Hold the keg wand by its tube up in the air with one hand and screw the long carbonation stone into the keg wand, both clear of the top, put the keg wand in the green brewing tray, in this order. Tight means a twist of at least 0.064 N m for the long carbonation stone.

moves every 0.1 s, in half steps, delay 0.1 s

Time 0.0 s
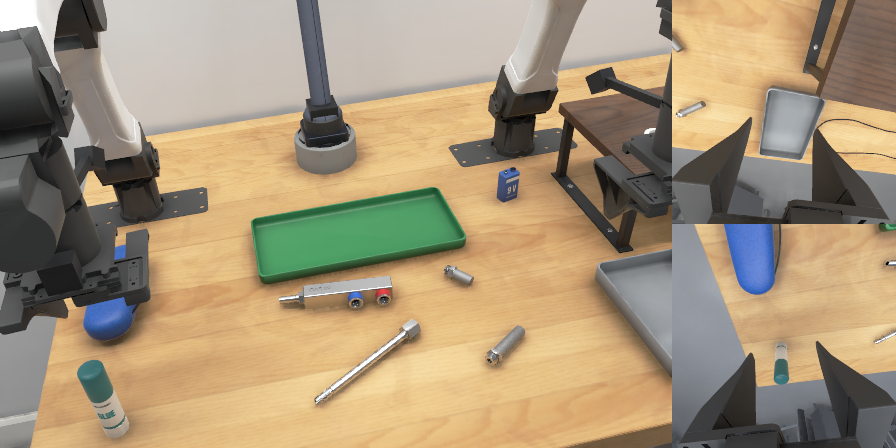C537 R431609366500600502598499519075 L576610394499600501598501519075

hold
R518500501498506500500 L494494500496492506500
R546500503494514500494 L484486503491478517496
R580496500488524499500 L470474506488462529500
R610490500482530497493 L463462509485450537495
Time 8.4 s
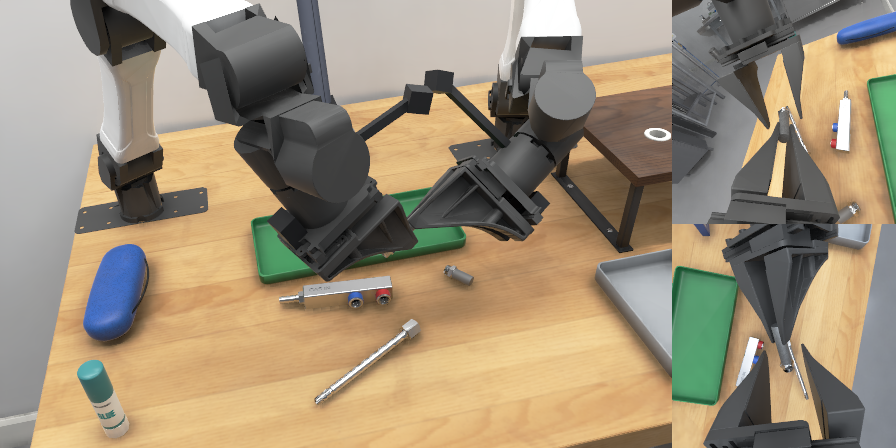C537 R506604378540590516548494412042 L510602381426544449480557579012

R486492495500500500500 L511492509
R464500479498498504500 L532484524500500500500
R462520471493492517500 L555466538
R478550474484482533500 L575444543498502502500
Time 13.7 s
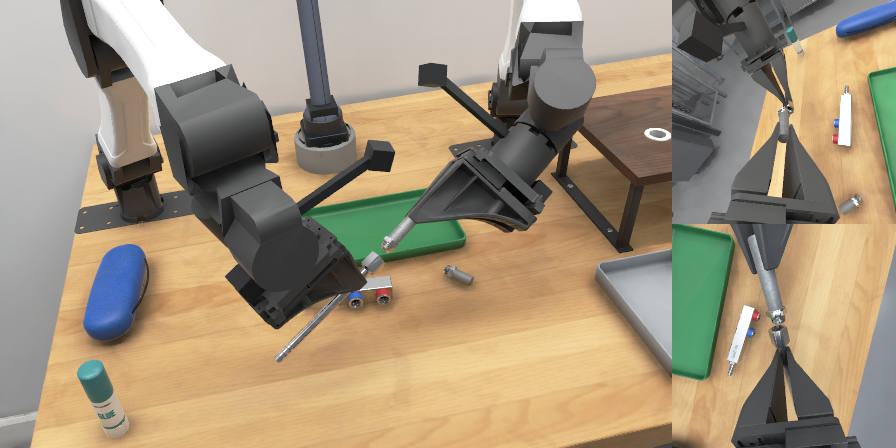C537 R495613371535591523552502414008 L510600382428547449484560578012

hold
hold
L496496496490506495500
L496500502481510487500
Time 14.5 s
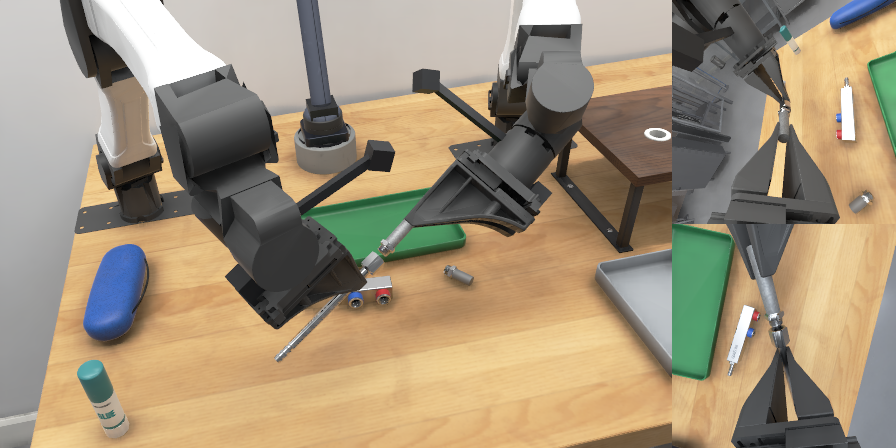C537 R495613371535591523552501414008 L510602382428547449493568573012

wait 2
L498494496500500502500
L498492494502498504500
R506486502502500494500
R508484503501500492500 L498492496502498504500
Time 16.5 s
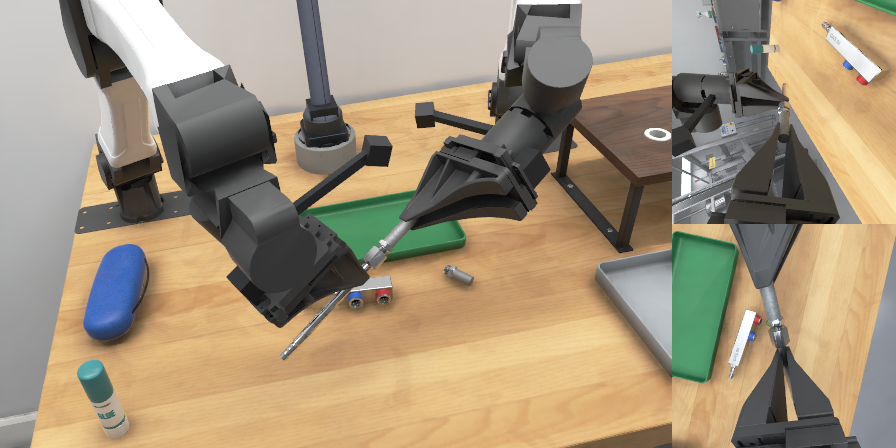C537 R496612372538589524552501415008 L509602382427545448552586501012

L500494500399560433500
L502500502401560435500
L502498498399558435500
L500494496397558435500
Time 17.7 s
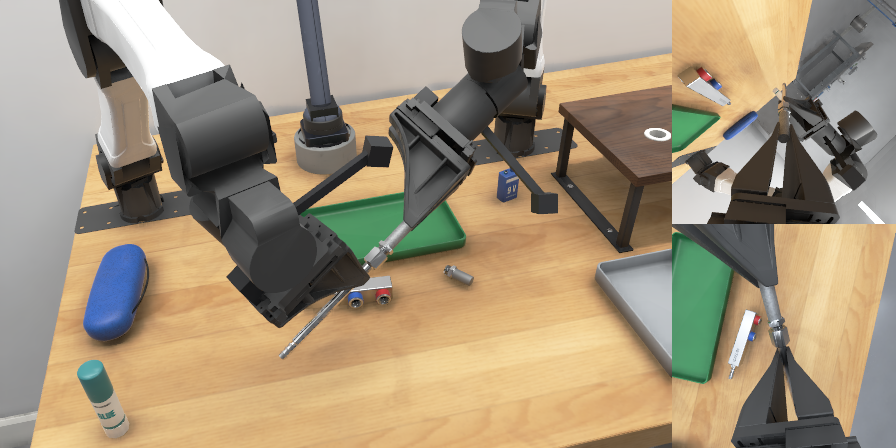C537 R496612372538589524551501414008 L510603381424544452492421440012

L500482500429540459500
L500482500461520481500
L500484500482508495500
R506486504
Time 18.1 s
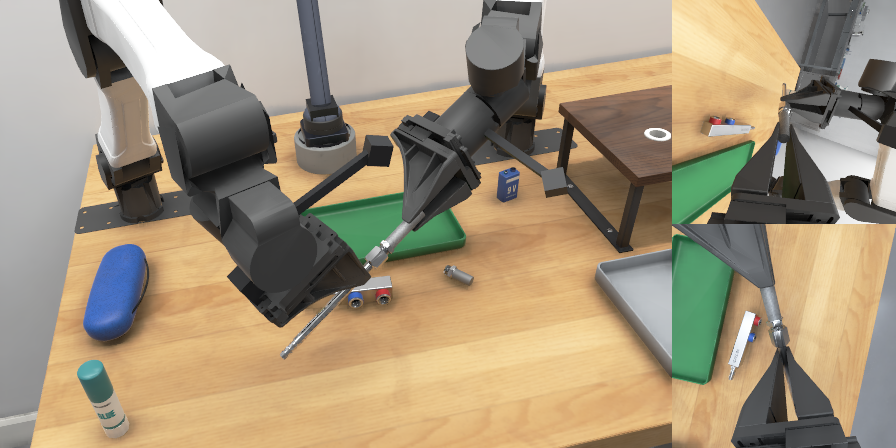C537 R497611372539589525551501414008 L510602381424545453458411482012

hold
L498484500498498506514
L496480500528476526500
L492480499564452548500
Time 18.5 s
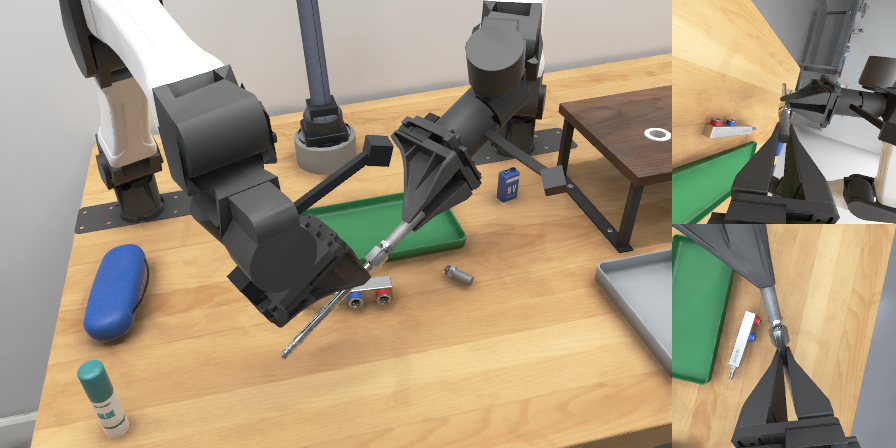C537 R497611372539589525551501414008 L510602381424545453457411483016

L492486495593438561500
L491490493603436569500
L493496492610434572500
L494504496611436572500
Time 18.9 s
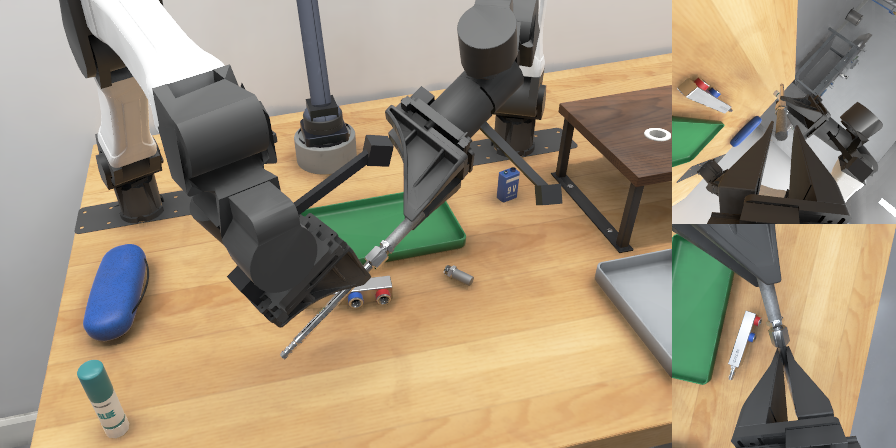C537 R497611372539589525551501414008 L510601381426544450498424435026

L500506498614434574500
L502504496614434574500
L500500496614434574500
L500498496612434574500
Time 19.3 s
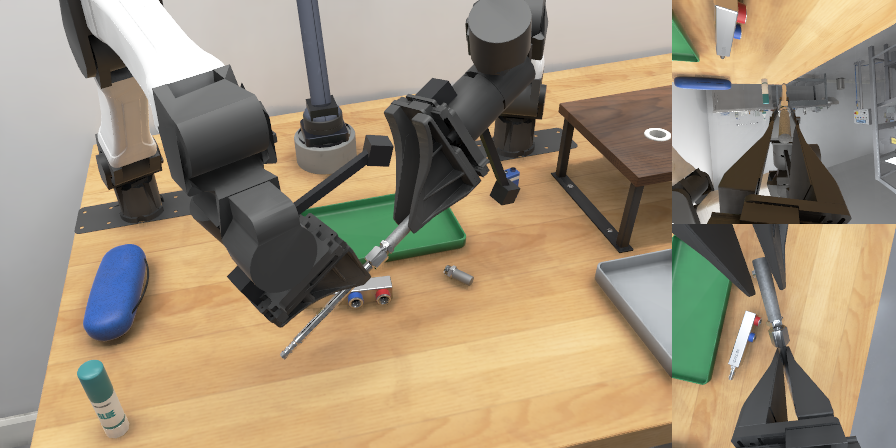C537 R497611372539589525551501414008 L509602381426545450550489414026

L500502498610434574500
L500508502612434574500
L500504498610434574500
L500504498610434574500
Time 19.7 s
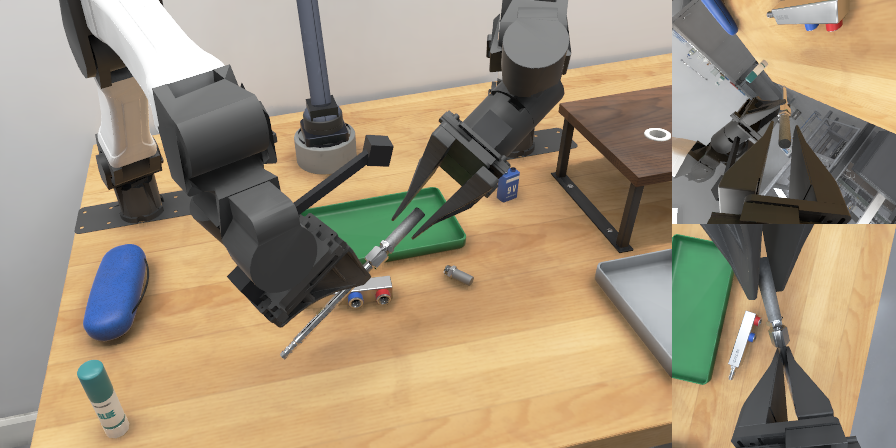C537 R497611372539589525551501414008 L509603381426545450566562458026

L502508500610436574500
L500510500612436574500
L500504502610436574500
L496496502601440569491
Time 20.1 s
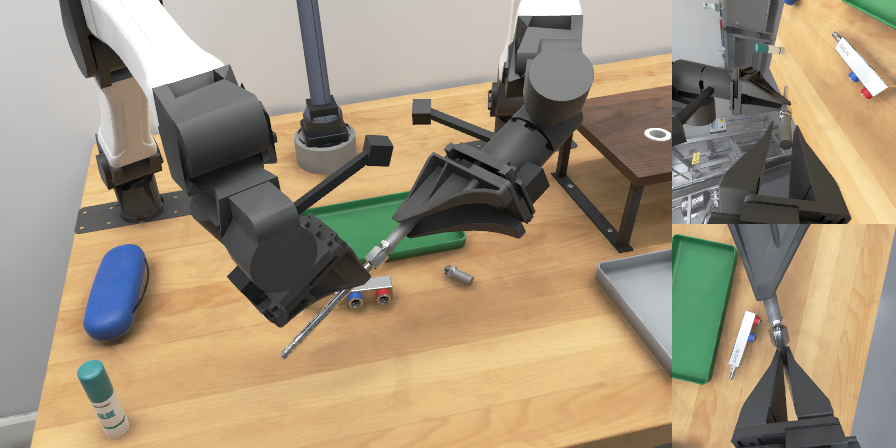C537 R497611372539589525551501414008 L509602381426544450532589531026

L498496502572458549500
L502494502536476525500
hold
L500492500494500498493
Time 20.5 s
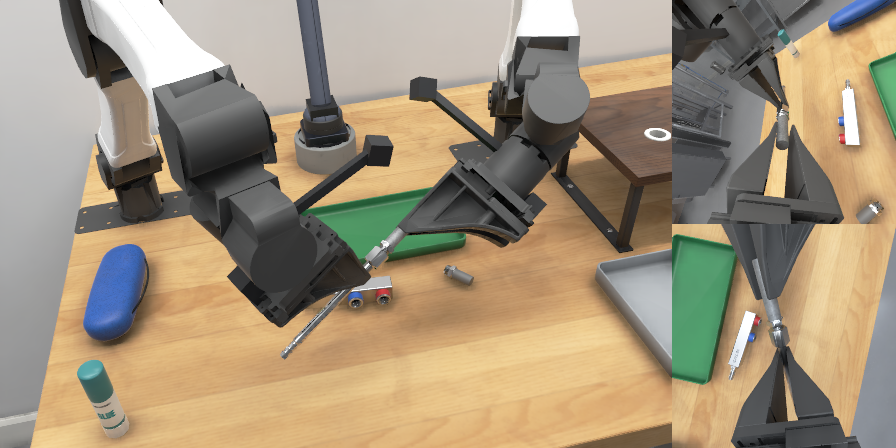C537 R497611372539589525551501414008 L508603381426545450492568573017

L498496498462522477500
L498498496428544451500
L496492494401560433500
L499486492390564428497
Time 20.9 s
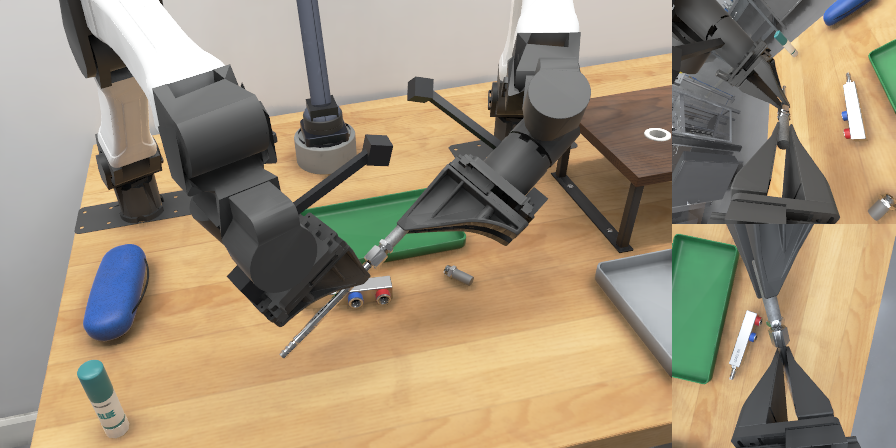C537 R496611372538589525552502414008 L508602381426545450507579561012

L499486492387566428500
L497486492385566428500
L497484492384564426500
L497484492384564426500
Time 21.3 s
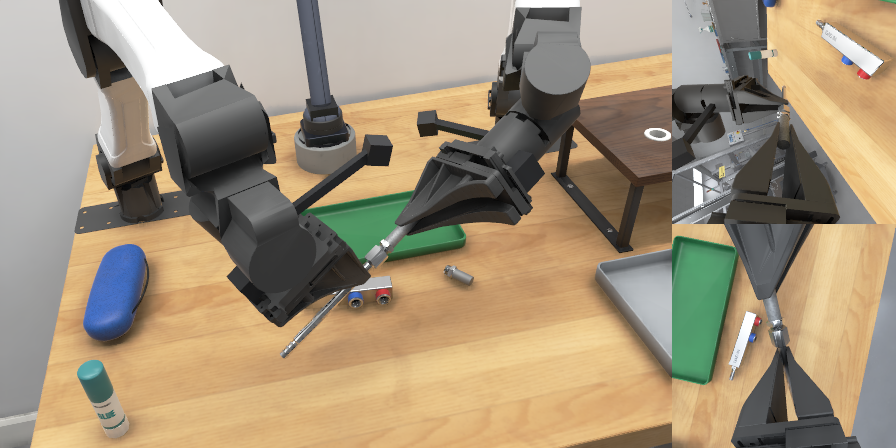C537 R497611372539589525551502414008 L508602381425545451555583492012

L498488494384566426500
L498490496384566426500
L498490496382564426500
L498490498382564426500
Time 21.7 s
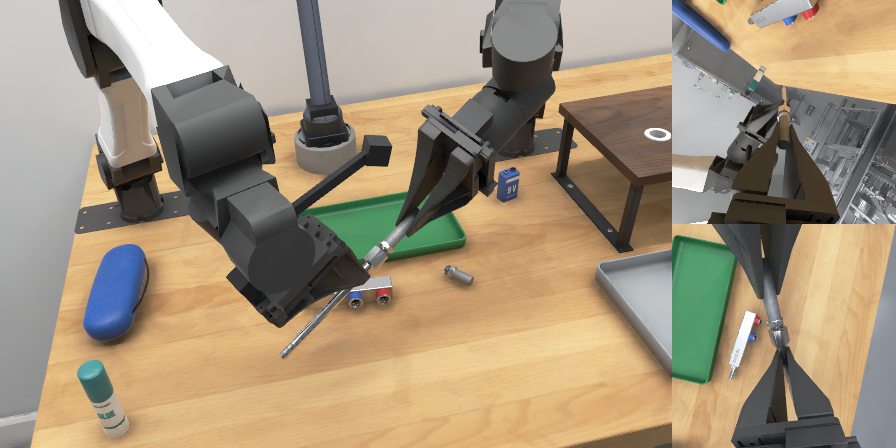C537 R497611372539589525551501414008 L508603381425545451564526427012

L498488498384564426500
L498488498384566426500
L498486498384566426500
L498486500385566428500
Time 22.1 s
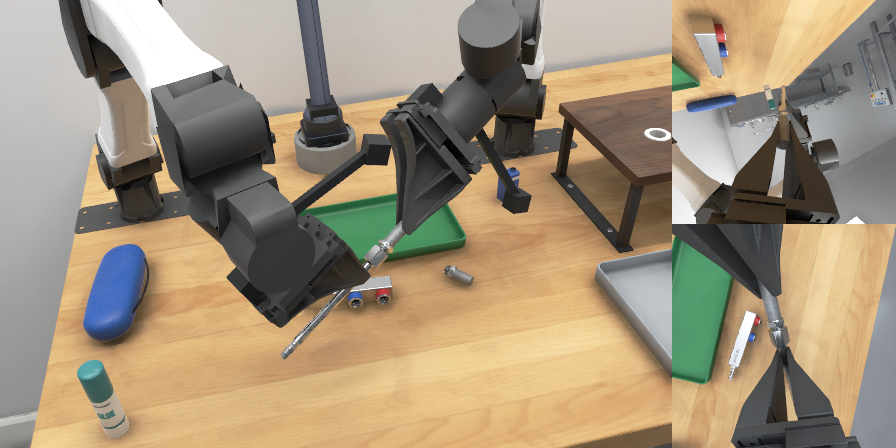C537 R497611372539589525552501415008 L508603381426545450525449417012

L498486500385566428500
L500484500389562434500
L498484500420544454500
L498484502454524477500
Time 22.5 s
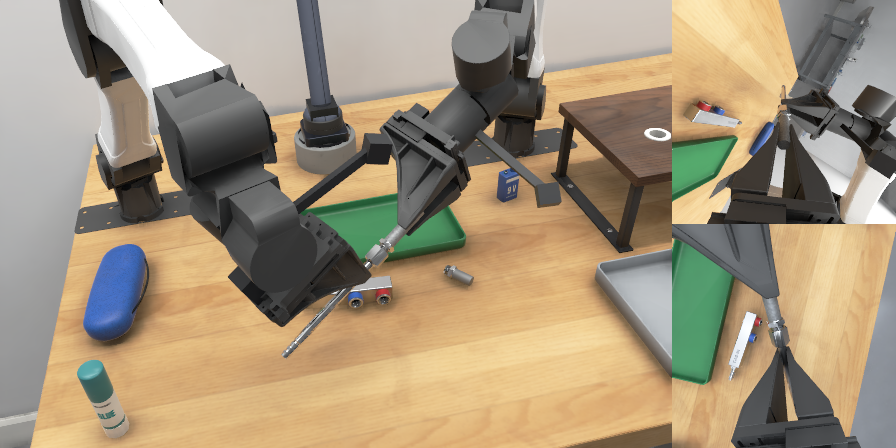C537 R497611372539589525552501415008 L509603380426545450468411467012

hold
hold
L496480500530480526514
L494478498568458551500
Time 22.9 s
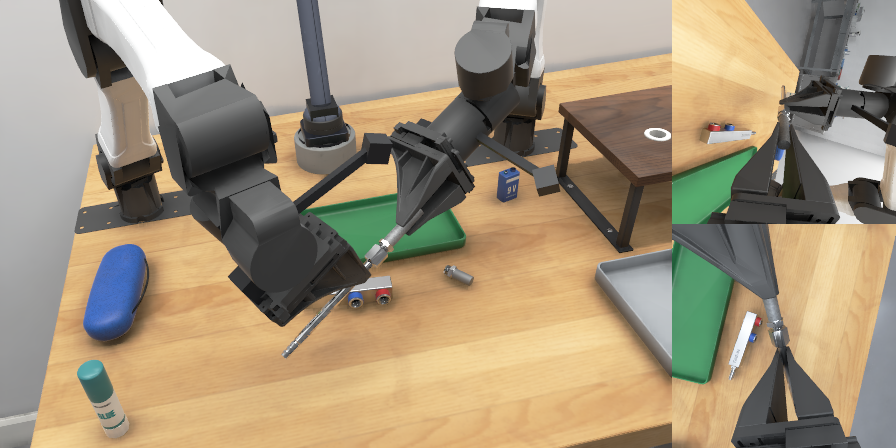C537 R497611372539589525553501415008 L509603380426545450456411486012

L498486496597440567500
L498492494606436573500
L496498496610436572500
L496502498612436574500
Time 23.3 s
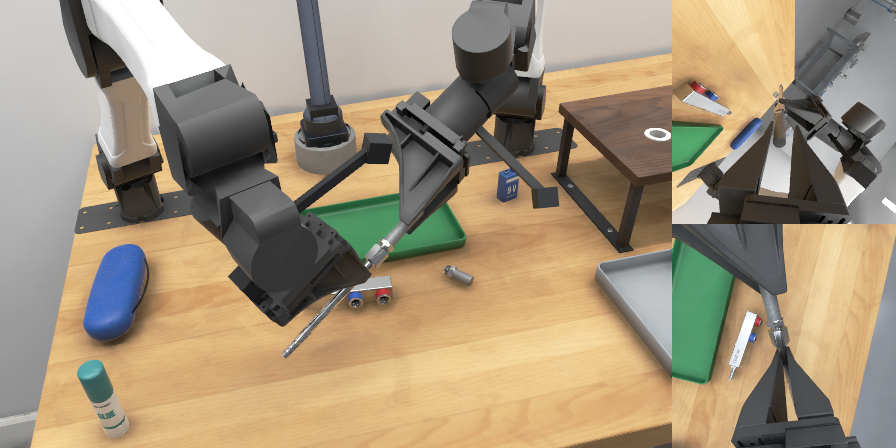C537 R497611372539589525553501415008 L509602380426544449497422437026

L500502498614436574500
L502502500614434574500
L502500498614434574500
L502498498614434574500
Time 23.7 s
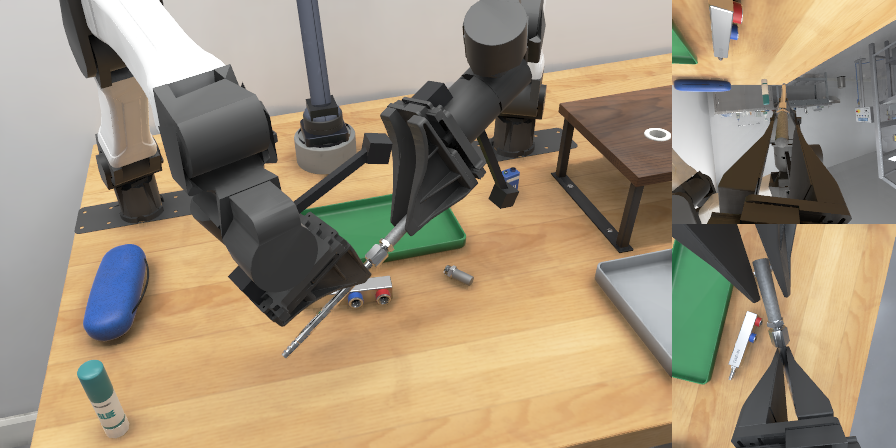C537 R497611372539589525553501415008 L508603380426545450549486414026

L502502500612434576500
L502506502612434576500
L502504498610434574500
L502504500612434574500
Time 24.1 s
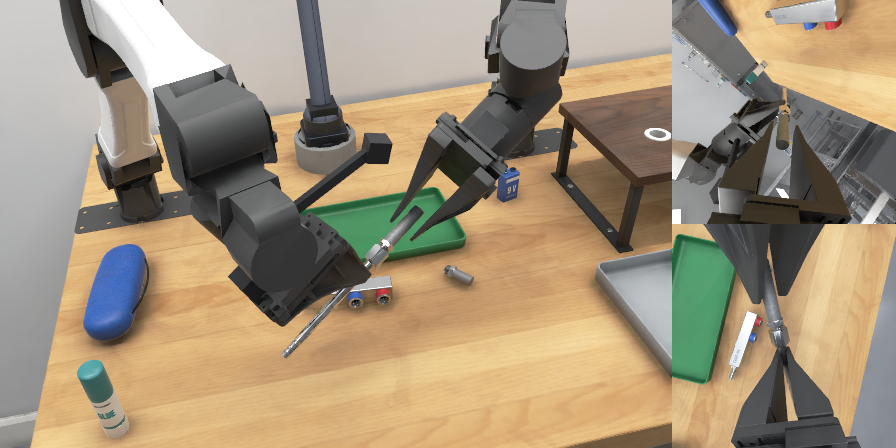C537 R497611372539589525553501415008 L508603381426545450566561456026

L502508502614434574500
L502508504614434576500
L500502502612434574500
L498496502603438571491
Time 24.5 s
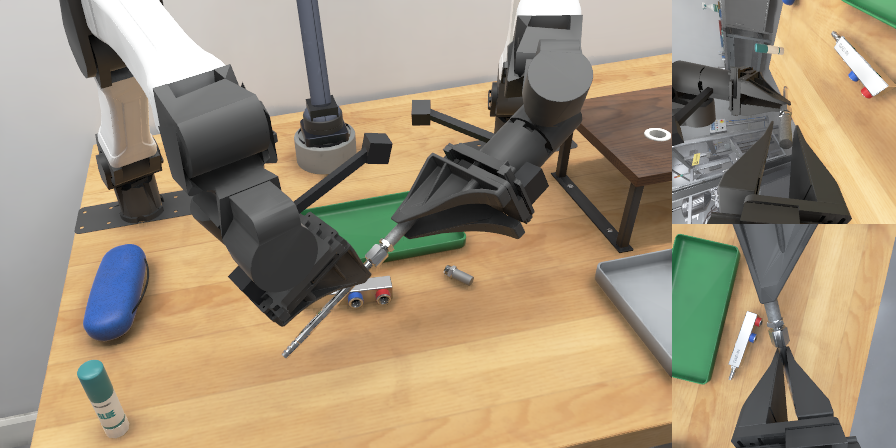C537 R497611372539589525553501415008 L508602381426544450533589530026

L500494502572456551500
hold
hold
L500492500494502498493
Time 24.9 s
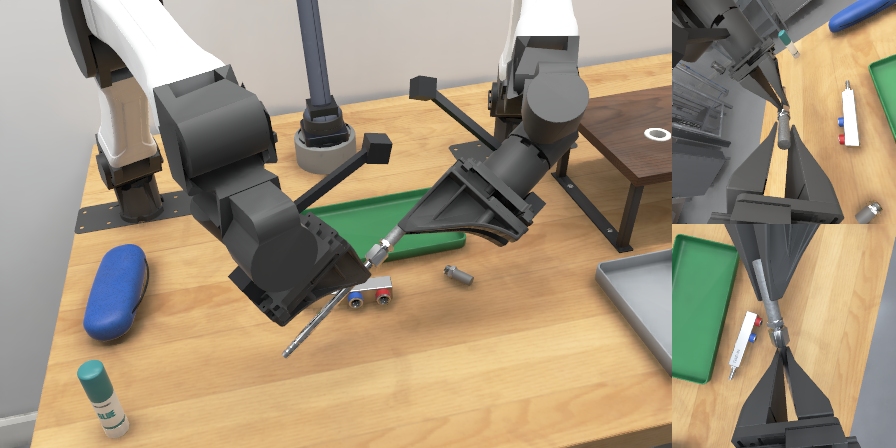C537 R497611372539589525553501415008 L508603381426545450492568573017

L498496500462522475500
L498496496426544451497
L500490494401558435500
L500484494390564428500
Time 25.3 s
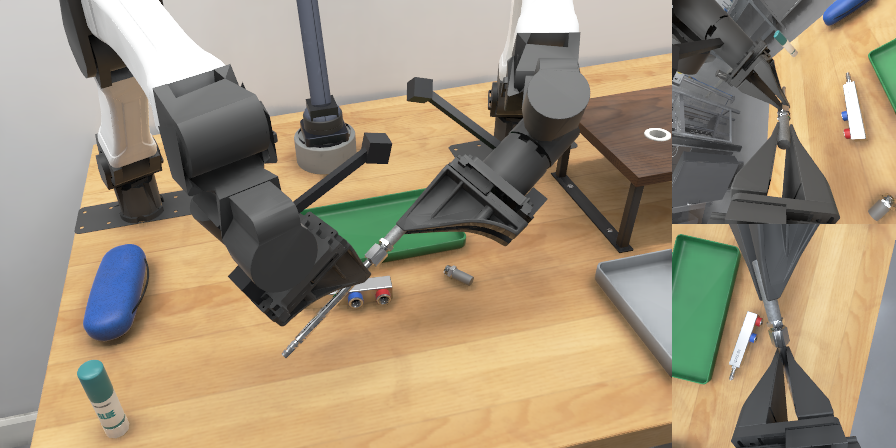C537 R497611372539589525553501415008 L508603381426545450507579561012

L501484492386566426500
L499484492384566426500
L499484492382566426500
L500484494382566426500
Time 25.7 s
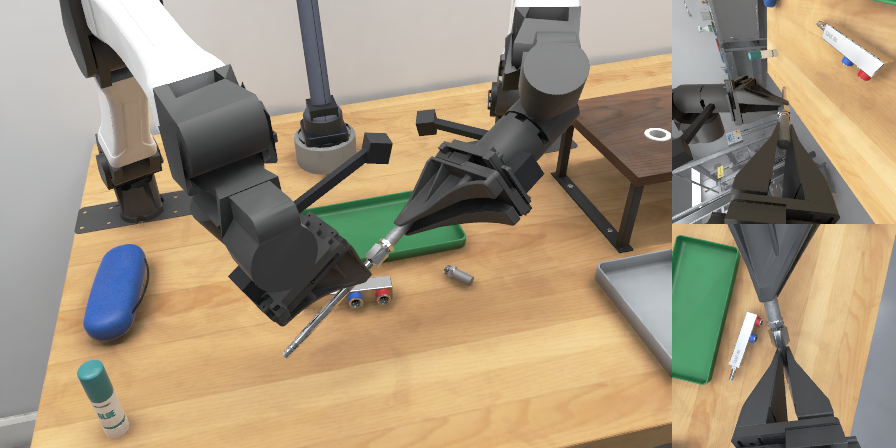C537 R497611372539589525552501415008 L508602381426545451555583493012

L500488494382566426500
L500492496384566426500
L500492496384564426500
L500490498384564426500
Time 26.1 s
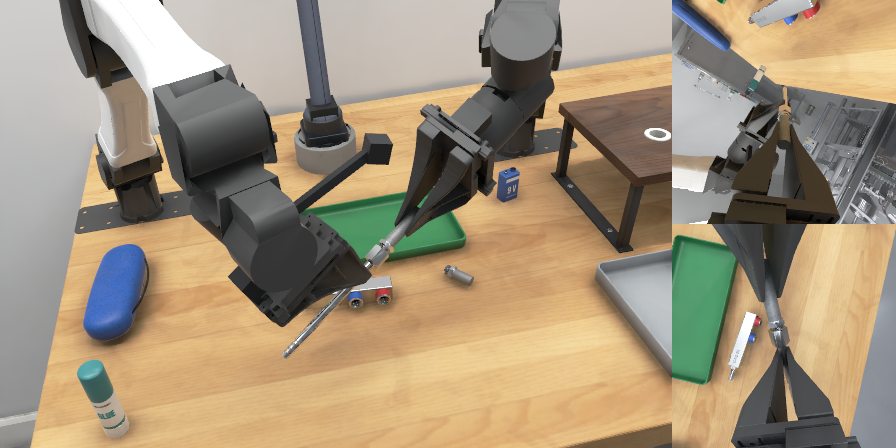C537 R497611372539589525552501415008 L508603381425545451564526427012

L500490498382566426500
L500490498384566426500
L500488500384564426500
L500488500384564426500
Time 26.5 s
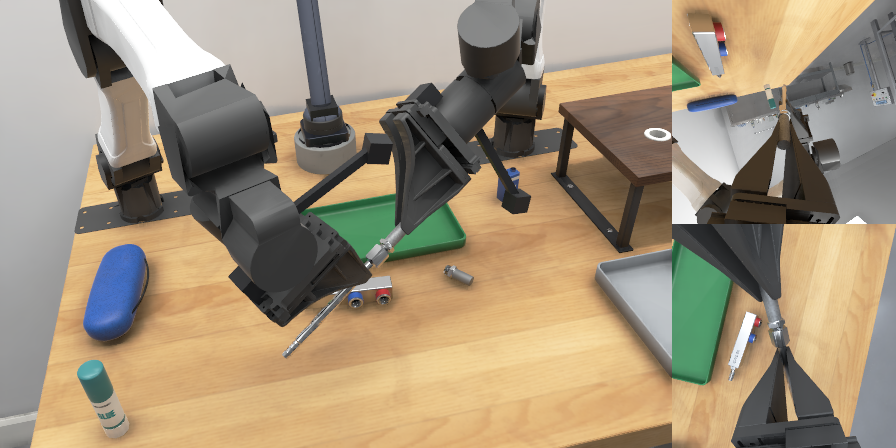C537 R497611372539589525552501415008 L508603381425545451524449417012

L502486500385564428500
L502486498391562434500
L500484500420544454500
L500484502456522477500
